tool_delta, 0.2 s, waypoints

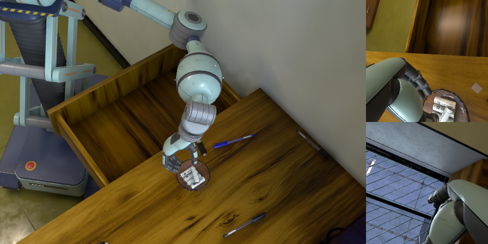R -607 859 697, 96 -17 -23, -20 14 -97, 96, tips 15 -12 123, 21 106 124, 4 106 125, -13 107 122. L 67 1107 569, 37 90 -23, 92 -39 -5, 33, tips 15 -23 125, 21 -70 126, 5 -71 125, -13 -72 122. Camera 1986, 5 84 54, 100 -5 0

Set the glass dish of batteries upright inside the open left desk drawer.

R500500500500500500500 L501494500495507509496t501498499i500503499m500501499r500503500
